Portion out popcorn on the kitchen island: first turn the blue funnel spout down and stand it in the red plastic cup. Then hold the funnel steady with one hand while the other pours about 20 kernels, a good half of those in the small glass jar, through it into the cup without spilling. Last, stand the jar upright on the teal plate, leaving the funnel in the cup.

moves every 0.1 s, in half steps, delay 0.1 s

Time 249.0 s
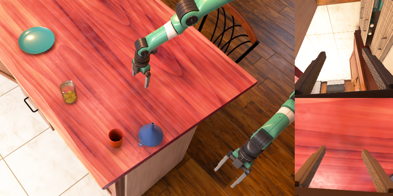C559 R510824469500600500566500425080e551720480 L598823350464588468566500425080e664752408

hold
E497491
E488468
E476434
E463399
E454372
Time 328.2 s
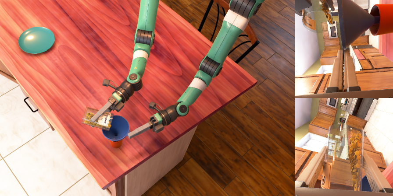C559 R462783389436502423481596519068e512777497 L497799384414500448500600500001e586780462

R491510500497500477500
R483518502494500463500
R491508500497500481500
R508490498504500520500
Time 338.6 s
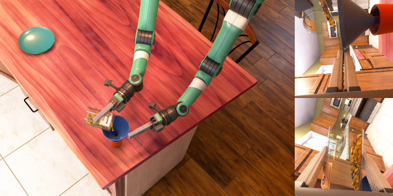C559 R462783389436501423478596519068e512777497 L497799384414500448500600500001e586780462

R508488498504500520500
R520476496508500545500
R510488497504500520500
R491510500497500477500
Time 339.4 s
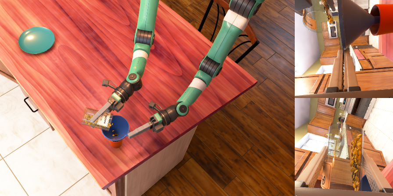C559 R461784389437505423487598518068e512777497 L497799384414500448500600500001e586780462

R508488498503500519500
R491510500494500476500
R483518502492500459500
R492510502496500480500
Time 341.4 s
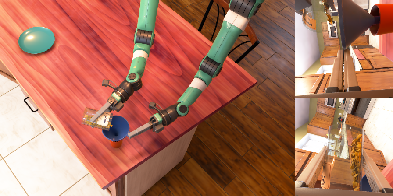C559 R461784389436506423489598517068e512777497 L497799384414500448500600500001e586780462

hold
hold
hold
R502498499500500504500
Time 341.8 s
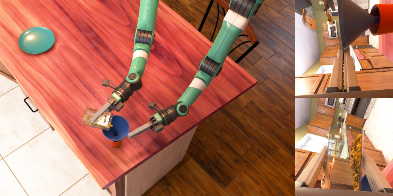C559 R461784389436506423489598517068e512777497 L497799384414500448500600500001e586780462

R511486499506500528500
R520474496509500547500
R508488498504500520500
R489510501494500476500
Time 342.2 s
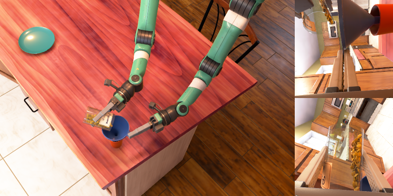C559 R463782389436498423472594521068e512777497 L497799384414500448500600500001e586780462

R481520503491500457500
R492510502497500477500
R510490497504500520500
R520476496509500547500
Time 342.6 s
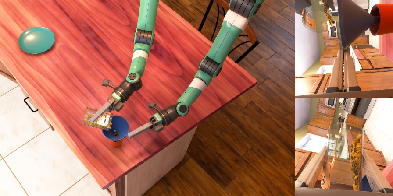C559 R461784390436506423488598517068e512777497 L497799384414500448500600500001e586780462

R510490497504500520500
R489510501496500475500
R481520503492500459500
R489510501496500480500
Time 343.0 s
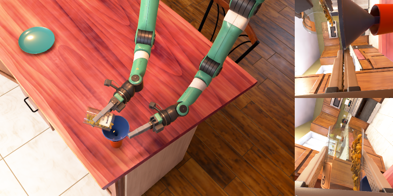C559 R462783389436501423478596519068e512777496 L497799384414500448500600500001e586780462

R511490499503500523500
R522474495509500547500
R510488497504500520500
R489510501496500475500
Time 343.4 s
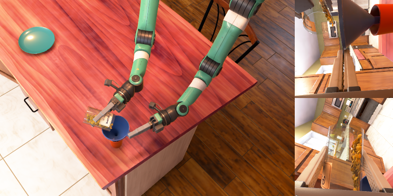C559 R463782389436498423472594521068e512777496 L497799384414500448500600500001e586780462

R481520503491500457500
R490510503495498478500
R510488497504500520500
R520476496509500547500
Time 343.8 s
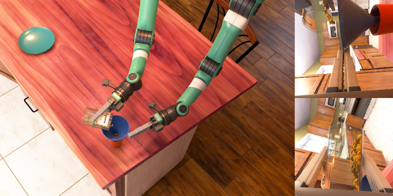C559 R461784390436506423488598517068e512777497 L497799384414500448500600500001e586780462

R510488497504500520500
R489512501494500476500
R481520503492500459500
R489514501495500473500
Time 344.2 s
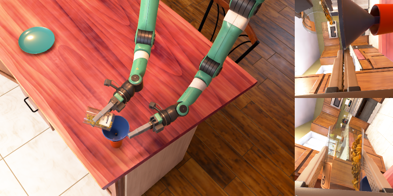C559 R462782389436501423478596519068e512777497 L497799384414500448500600500001e586780462

hold
hold
hold
hold
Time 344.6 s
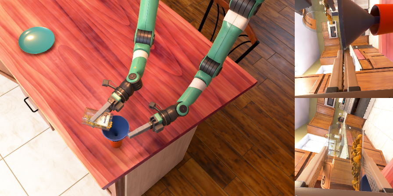C559 R461784390436506423489598517068e512777497 L497799384414500448500600500001e586780462

hold
hold
R512482496505500531500
R520470496509500552500
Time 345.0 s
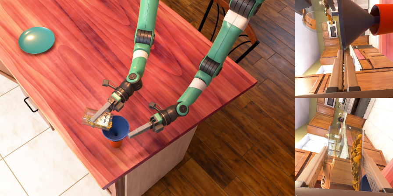C559 R461784389436506423489598517068e512777497 L497799384414500448500600500001e586780462

R510484497504500525500
R489512501496500475500
R480522504493500456500
R491512500497498477500
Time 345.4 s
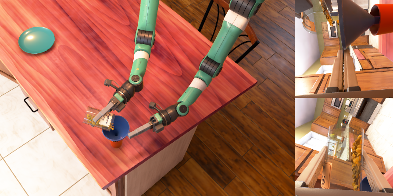C559 R462783389436503423482597519068e512777496 L497799384414500448500600500001e586780462

R511488499503500523500
R522474495508500550500
R510488497502500521500
R489510501496500475500
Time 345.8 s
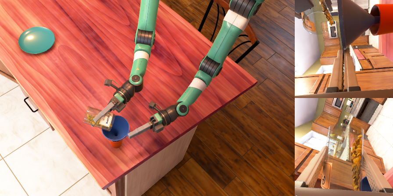C559 R463781389436497423471593521068e512777496 L497799384414500448500600500001e586780462

R481520503493500456500
R492510502497498477500
R511488499505500522500
R520474496508500550500
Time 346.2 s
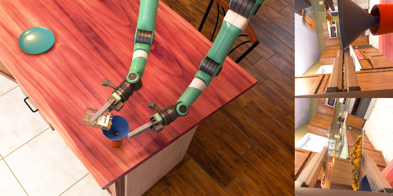C559 R461784389436506423488598518068e512777497 L497799384414500448500600500001e586780462

R510488497502500521500
R489512501495500473500
R481520503493500456500
R491512500497500477500
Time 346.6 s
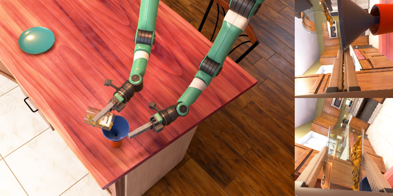C559 R462783389436503423482597519068e512777497 L497799384414500448500600500001e586780462

R510488497503500523500
R522474495508500550500
R510488497503500523500
R489512501495500473500
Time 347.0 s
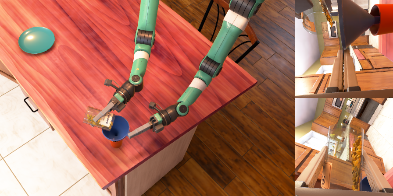C559 R463781389436497423471593521068e512777496 L497799384414500448500600500001e586780462

R481522503492500455500
hold
hold
hold
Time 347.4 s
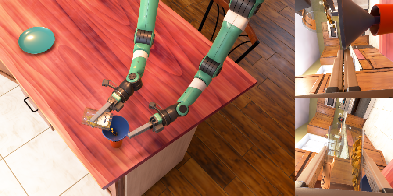C559 R461784389436506423489598517068e512777497 L497799384414500448500600500001e586780462

hold
hold
hold
hold
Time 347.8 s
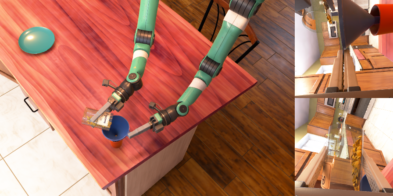C559 R461784389436506423489598517068e512777497 L497799384414500448500600500001e586780462

hold
hold
R497500499498500496500
R494502501498500492500
R491504500496500484500
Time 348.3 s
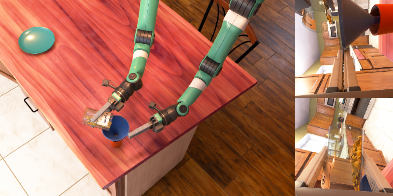C559 R461784389436507423489598517068e512777497 L497799384414500448500600500001e586780462

R489506501497498477500
R486510503495500469500
R482510505495500464500
R478510505493500461500
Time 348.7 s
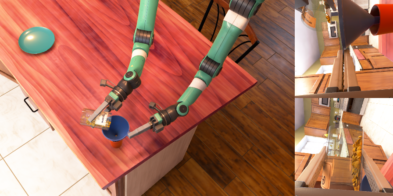C559 R459785390438513423502599515068e511777497 L497799384414500448500600500001e586780462

R475508504493500461500
R466506504493500461500
R460506506493500461500
R452504508492500459500 L499494498
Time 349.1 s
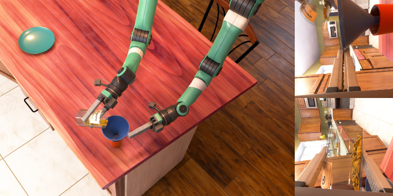C559 R456787390441522422522597511068e508777497 L497799384414500448500600500001e586780462

R450504508493500461500 L499488498
R453502509494500463500 L500478500
R461502507495500469500 L500470500
R472502506496500475500 L500464500
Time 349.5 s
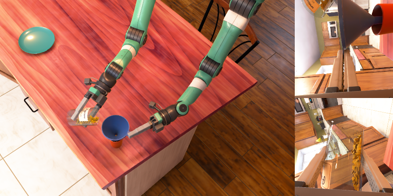C559 R447788392449533421547588506068e502775497 L497798384414500448500600500001e586780462

R480502504496500484500 L500464500
L500470500
R496500500500500496500 L500478500
hold
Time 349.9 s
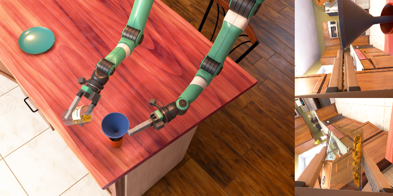C559 R442788393453537420557582505068e498774496 L497792384414500448500600500001e587781464

L500494500498500501500
hold
L500500500
hold
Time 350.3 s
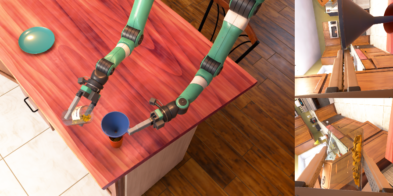C559 R442788393454538420559581505068e498773496 L497790384414500448500600500001e587781464

R499500503
R501506506498498496500
R504514516498496492500
R509530529496494484500
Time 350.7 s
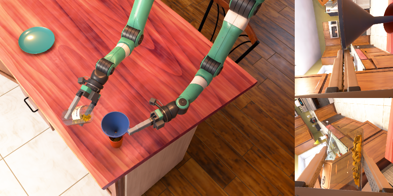C559 R442789393454538420559580505068e498774496 L497790384414500448500600500001e587781464

R516542543495492478500
R529558555493488470500
R539564561490486464500
R551568561489484463500 L500494504496498500500
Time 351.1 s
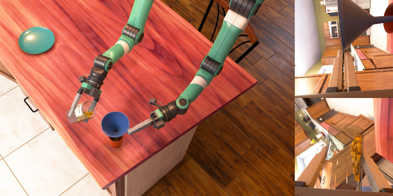C559 R445795400463541417568573505068e499778503 L497790384414500448500600500001e587781464

R561568558488482461500 L501488511491498500500
R570566555488482461500 L500476521482500500500
R577560552488482461500 L502466529473500501500
R585554545487482464500 L500456538462502500500
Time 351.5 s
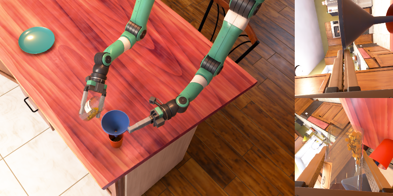C559 R456809411483541410584554509068e502783514 L497788386415496448500600493001e588782465

R590548538487480464500 L498452547453504498500
R594538532486480465500 L494452548449510493500
R595526524486480465500 L492456549448512487500
R589512518485480467500 L490460549446514484500
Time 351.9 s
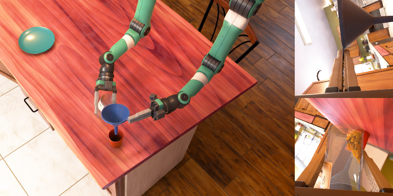C559 R472817418502536407592535516068e507786523 L497780394413485454502594466001e590784469

R580504514488482473500 L489462551444514480500
R559498509490484481500 L488462554442514481500
R540496503493490488500 L489462556442514481500
R519496501494494494500 L490464558443516483500
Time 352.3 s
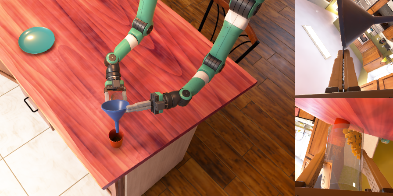C559 R485818421517527405595522523068e510787526 L495773403407482467508577436001e591784470

R507496501 L489466560443516483500
L493472563443514483500
L492476566443512483500
L496484565444512480500
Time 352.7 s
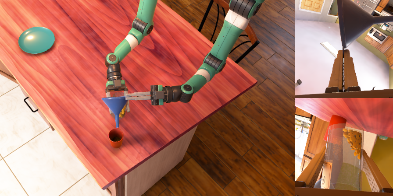C559 R487817421519525405595521524068e511787527 L493768414403483481509549413001e592785471

L498488564444512480500
L502498563443510478500
L505504561443510478500
L507508555444508480500
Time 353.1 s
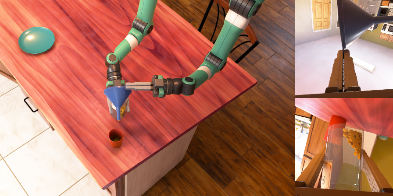C559 R487817421519525405595521524068e511787527 L493766425401491491507516402001e593786474

L509512552447506481500
L508514548449506484500
L507516546449506489500
L506516545451506492500
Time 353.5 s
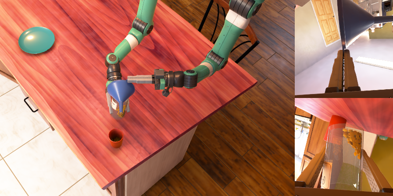C559 R487817421519525405595521524068e511787527 L495768433400500496504487401001e596787478

L505516543452506496500
L504516541453506498500
L503520539454508499500
L501522536454506502500
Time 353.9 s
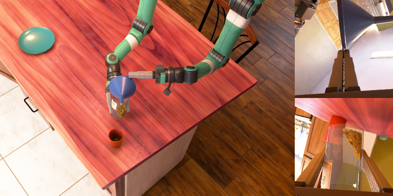C559 R487817421519525405595521524068e511787527 L495771442400503499499455411001e598788482

L502524533454506502500
L501524527453504500500
L501526520454504499500
L500526513454502499500
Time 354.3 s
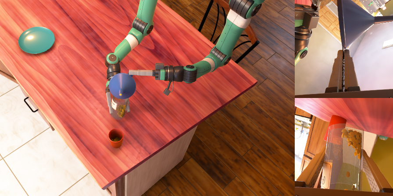C559 R487817421519525405595521524068e511787527 L496776447400503502497432427001e601788485

L500526509455502501500
L500524504453502500500
L500522500453502500500
L501518497453502500500
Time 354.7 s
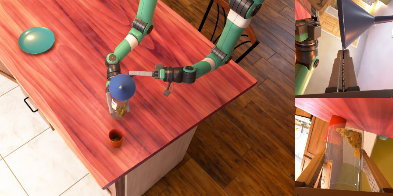C559 R487817421519525405595521524068e511787527 L496780449400503502496414449001e603788486

L500516496454502502500
L501514493454502502500
L499512489454502502500
L501508488457500500500
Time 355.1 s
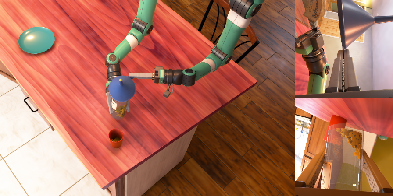C559 R487817421519525405595521524068e511787527 L496783448400503502496404472001e603788486

L501506488463500499500
L501504493472500499500
L499502494480500501500
L501502497489500501500
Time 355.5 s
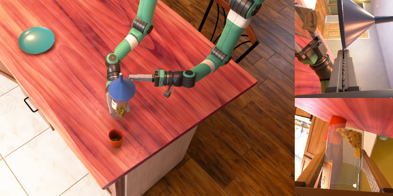C559 R487817421519525405595521524068e511787527 L496784446400504502496400496001e602788486

hold
L500500500
hold
hold
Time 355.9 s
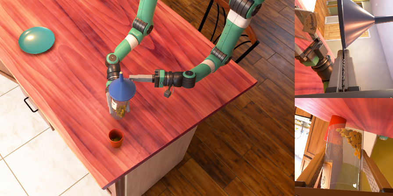C559 R487817421519525405595521524068e511787527 L496784446400503502497400500001e602788486

hold
L482402500501500527500
L473340501500500543500
L490458498498502510500
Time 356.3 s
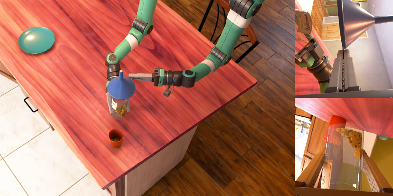C559 R487817421519525405595521524068e511787527 L495782446400501502499400499001e602788485

L522630499499502464500
L513574500501500481500
L488402502502500529500
L487436500500500516500
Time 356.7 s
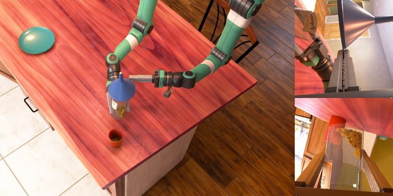C559 R487818421519525405595521524068e511788526 L496785446400504502496400499001e602788485

L516598500498500471500
L513562502500500484500
L485386501501500531500
L474346498499500541500
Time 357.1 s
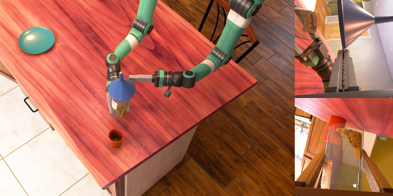C559 R487818421519525405595521524068e511788526 L496785446400504502496400499001e602788486

L496468500500500509500
L519596501500500475500
L525630500500500466500
L515594499499500473500
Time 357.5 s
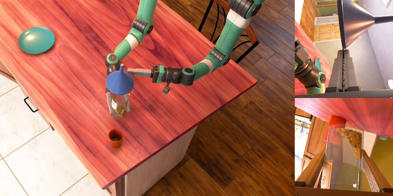C559 R487818421519525405595521524068e511787526 L494775446400495502505400499001e600788484

hold
L502512499
hold
L500500500
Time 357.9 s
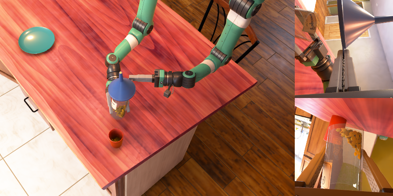C559 R487817421519525405595521524068e511787527 L496784446400504502496400499001e602788485

hold
hold
L501498502503500501500
L499496503507500501500
L500494504516500500500
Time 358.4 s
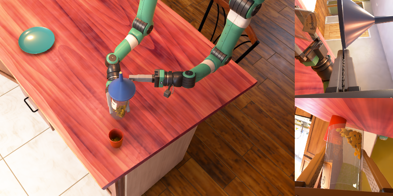C559 R487817421519525405595521524068e511787527 L496784446400504502496400499001e602788486

L499492507525500500500
L500486509536498499500
L499484512542498498500
L499480512545498499500
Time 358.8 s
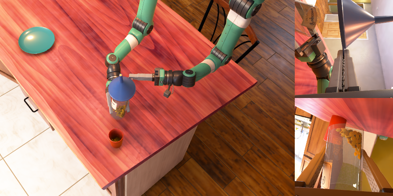C559 R487817421519525405595521524068e511787527 L496783447400503502496401486001e602788486

L500478509547498500500
L499474507547498500500
L499470503547498500500
L498468501547498500500
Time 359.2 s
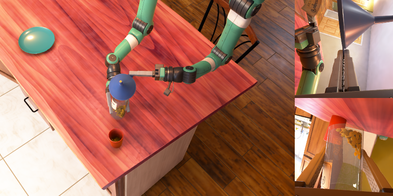C559 R487817421519525405595521524068e511787527 L496779449400504502496409459001e603788487

L497468499547498500500
L498468496548498501500
L499470489547498502500
L499472480547498507500
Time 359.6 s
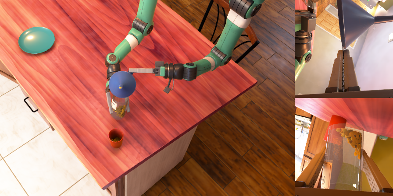C559 R487817421519525405595521524068e511787527 L496774449400504502496425434001e602788486

L500476470546496510500
L499482464545494512500
L501486459543494513500
L501488454544492515500
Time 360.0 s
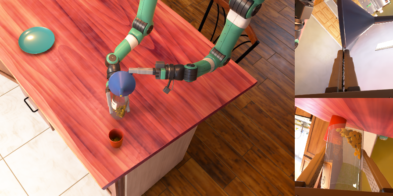C559 R487817421519525405595521524068e511787527 L496769445400499500501446416001e600788484

L501490452544492515500
L501494452544492515500
L502496453544494515500
L502498453544494515500
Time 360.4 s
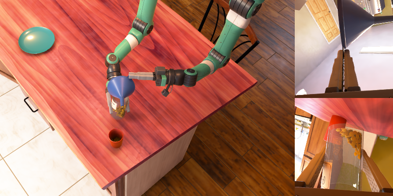C559 R487817421519525405595521524068e511787527 L496768436401491494509471405001e599788482

L502500453546494514500
L502502453545492512500
L502504453545494512500
L501506454545494512500
